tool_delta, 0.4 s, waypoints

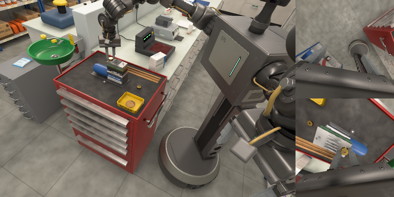R -160 528 822, 0 100 0, -96 0 -28, 23. L 220 320 136, 0 100 0, -21 0 98, 110. Camera 1576, 7 72 69, 100 -10 0

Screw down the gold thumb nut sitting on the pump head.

R500500500500500610477 L500500500
